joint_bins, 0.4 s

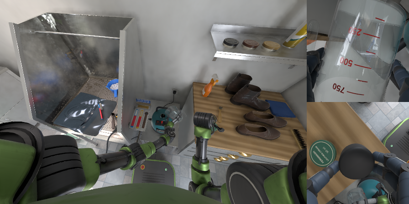R joints -1 -12 138 -40 -95 -157, 366 -326 986, -11 -27 -96, -74 66 -10, 52, tips 0 -37 145, 12 32 146, -12 30 146. L joints -50 16 43 -80 -48 54, 570 -152 788, 90 -44 -2, 31 65 -69, 113, tips 0 67 148, 12 -60 149, -12 -67 148. Torso joints 655. Base. Head 5 55. Camera 105 5 1650, 57 5 -82, 9 -100 0

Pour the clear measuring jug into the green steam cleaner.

128 128 128 128 128 128 74 128 128 128 128 128 128 128 128 128 128 127 130 128 128 127 198 128 128 128 128 128 128 128 128 128 128 128 128 128 128 128
